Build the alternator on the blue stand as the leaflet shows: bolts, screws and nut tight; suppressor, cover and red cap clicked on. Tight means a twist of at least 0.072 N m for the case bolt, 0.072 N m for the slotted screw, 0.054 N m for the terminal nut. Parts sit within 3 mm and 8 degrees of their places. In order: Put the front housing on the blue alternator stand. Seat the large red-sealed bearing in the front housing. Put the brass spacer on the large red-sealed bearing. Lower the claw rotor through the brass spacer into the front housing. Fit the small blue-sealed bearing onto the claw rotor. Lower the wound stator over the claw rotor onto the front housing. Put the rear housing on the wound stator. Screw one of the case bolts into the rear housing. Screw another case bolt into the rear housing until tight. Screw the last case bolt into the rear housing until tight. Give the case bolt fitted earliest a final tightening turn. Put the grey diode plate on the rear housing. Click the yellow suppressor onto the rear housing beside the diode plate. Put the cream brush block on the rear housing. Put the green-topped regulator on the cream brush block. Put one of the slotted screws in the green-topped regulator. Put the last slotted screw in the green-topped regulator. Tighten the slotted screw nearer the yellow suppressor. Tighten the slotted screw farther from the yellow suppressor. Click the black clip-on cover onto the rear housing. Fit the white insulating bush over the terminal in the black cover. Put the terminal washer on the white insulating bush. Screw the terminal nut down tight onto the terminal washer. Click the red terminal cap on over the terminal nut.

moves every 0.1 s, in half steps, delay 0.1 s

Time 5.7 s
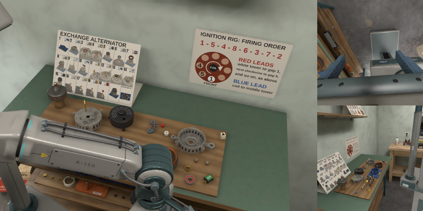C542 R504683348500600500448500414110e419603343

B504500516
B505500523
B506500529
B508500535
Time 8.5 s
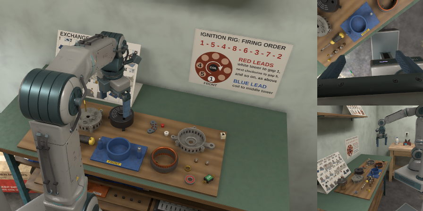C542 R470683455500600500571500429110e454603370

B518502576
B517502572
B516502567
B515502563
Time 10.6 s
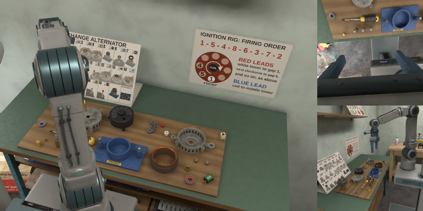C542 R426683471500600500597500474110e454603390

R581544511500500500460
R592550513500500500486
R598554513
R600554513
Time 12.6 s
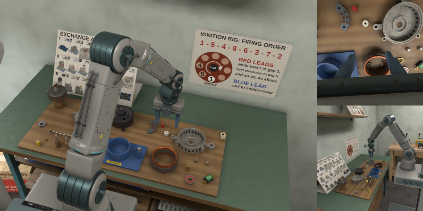C542 R522736487499600500597501474066e477620437

R592550513e558556542
R583546513
R564542511
R547538505
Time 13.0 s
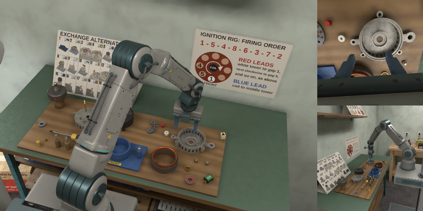C542 R541747490499600500597501474066e490632446

R523528503
R509520502
R500510502
R500504500
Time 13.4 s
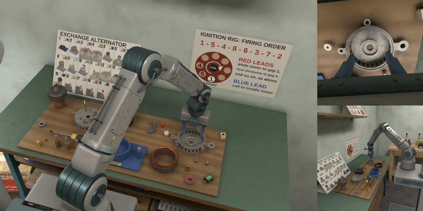C542 R547753491500600500597500474066e495638448

hold
hold
R500520502
R500540502
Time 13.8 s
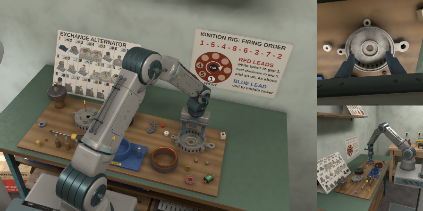C542 R547754491500600500597500474066e495638449

R500550502
R500542500
R500532498
R500520500
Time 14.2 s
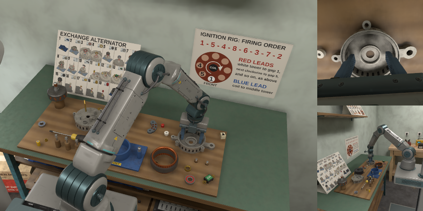C542 R547763491500600500597500474066e498643451

R500510500
hold
hold
R500498500500500500472
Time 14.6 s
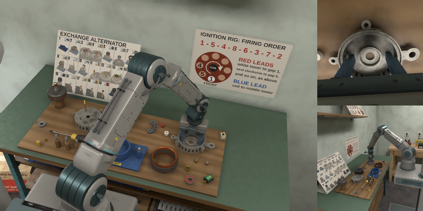C542 R547765491500600500597500474066e499644452

hold
hold
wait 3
R498478500
R494456499
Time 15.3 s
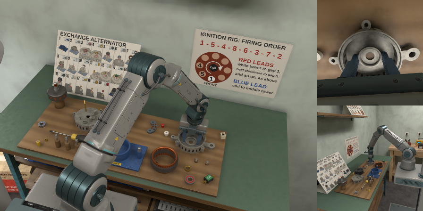C542 R547765491500600500597500474050e499644452

R483438496
R465434492
R439438486
R418448483
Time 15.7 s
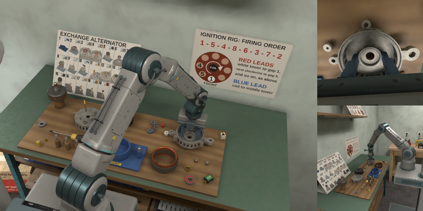C542 R544755490500600500596500474050e494637448

R402464479
R398476478
R396480478
R396480478
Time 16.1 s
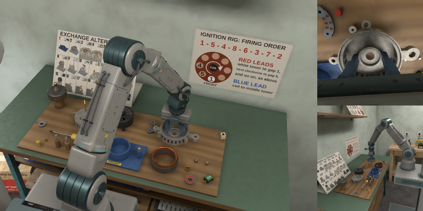C542 R525747486500600501597500474050e482625442

R396482478
R395484476
R398486478
R400486477
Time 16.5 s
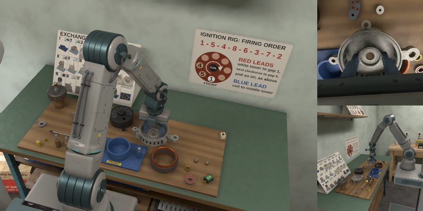C542 R503744481500600500596500474050e470618435

R406488480
R415490482
R428492485
R437492487
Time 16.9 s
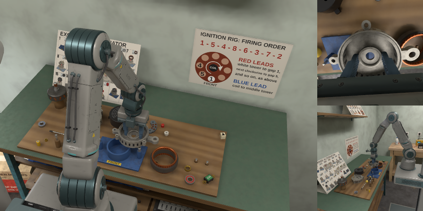C542 R484742476500600500596500474050e460613429

R448494488
R459500492
R474510494
R485518497
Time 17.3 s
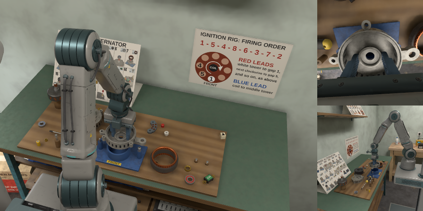C542 R473741473500600500597500474050e456611425

R493518498
R498510500
hold
R502500500
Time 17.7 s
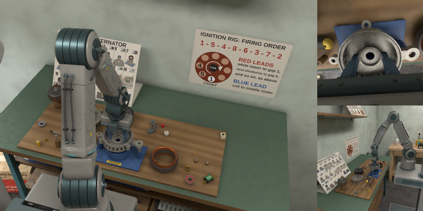C542 R471745473500600500597500474050e455612428

hold
hold
R500496500
hold
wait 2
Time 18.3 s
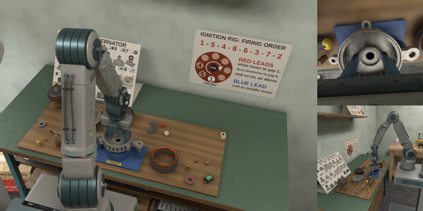C542 R471745473500600500597500474050e456612428

R500498498
R500502498
R500504498
R500508500
R500508500
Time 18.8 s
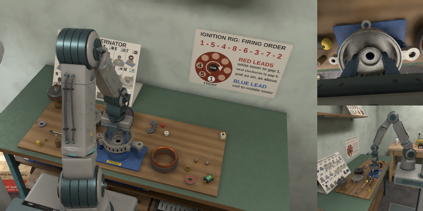C542 R471746473500600500597500474050e456613429

R500510500
R500510498
R501510498
R502508500
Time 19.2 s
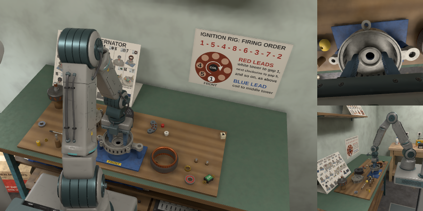C542 R471749473500600500597500474050e456614431

R500508500
R500508500
R500510500
R500510500
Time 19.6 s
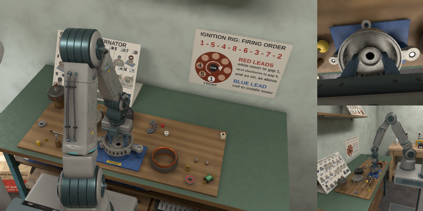C542 R471751473500600500597500474050e457615433

R500508500
hold
hold
R500498500
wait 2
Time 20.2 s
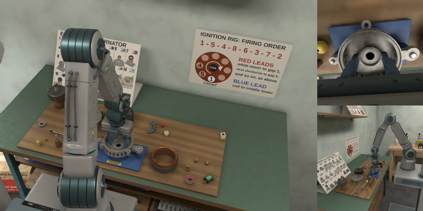C542 R471753473500600500597500474050e457616435

hold
hold
hold
R500500500500500500512
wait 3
R500494498
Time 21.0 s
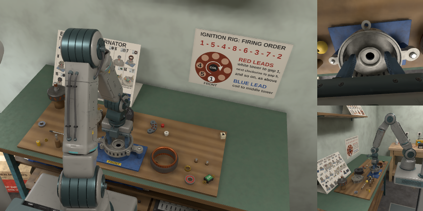C542 R471753473500600500597500474062e457616435

R500482498
R505466497
R517452494
R537452485
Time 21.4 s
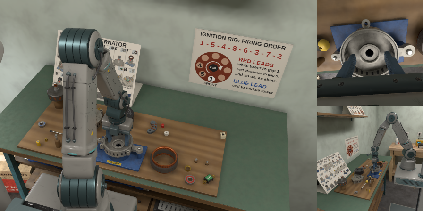C542 R472748472500600500597500474062e456614431

R563468470
R583486459498500500492
R592496457
R594502456
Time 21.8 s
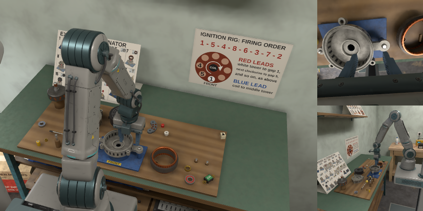C542 R485742466500600500597500474054e461611424

R596508454
R596512454
R596518456
R596520456
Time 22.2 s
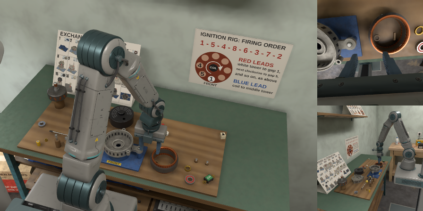C542 R505744458499600500597501474054e471611423

R594522456
R594522456
R594522456
R590522457
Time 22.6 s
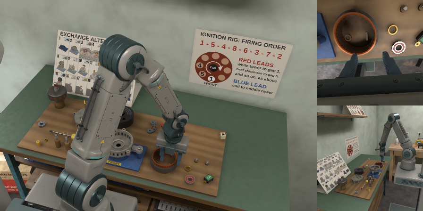C542 R525748449499600500597500474054e483615424

R581524462
R563528470
R540536480
R522538488
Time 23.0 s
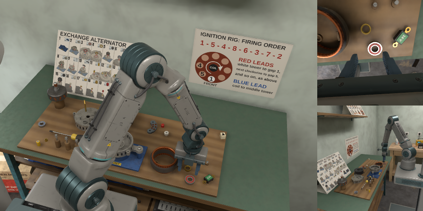C542 R541754442499600500597500474054e496620424

R509530496
R502516500e509510510
R498506500e500504508
hold
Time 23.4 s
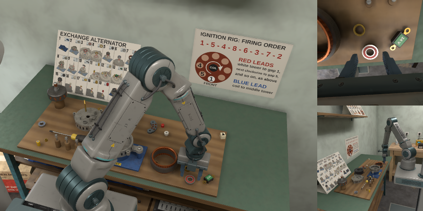C542 R542759441500600500597500474054e502624426

hold
R502514500
R502526501
R502528501
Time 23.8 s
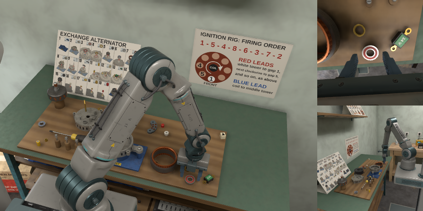C542 R542761441500600500597500474054e502625427

R500518500
hold
R498502500
hold
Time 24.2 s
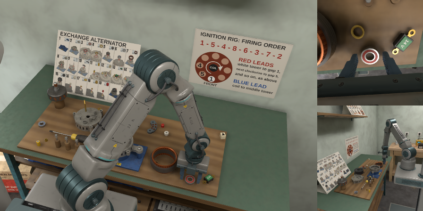C542 R543764442500600500597500474054e505628428

R500500500500500500474
hold
hold
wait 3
R498472500
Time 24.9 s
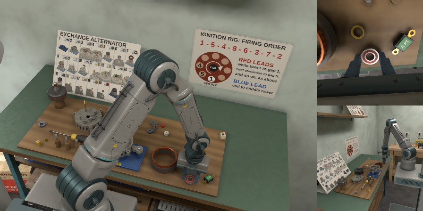C542 R543764442500600500597500474039e505628428

R496444501
R485430508
R470436513
R447450527
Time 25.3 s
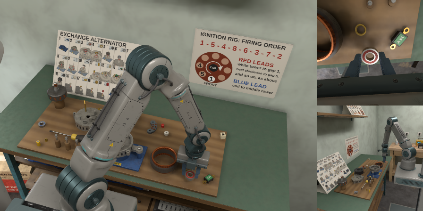C542 R541755442500600500597500474039e498622425

R422462536
R408472543
R402476547
R402480547
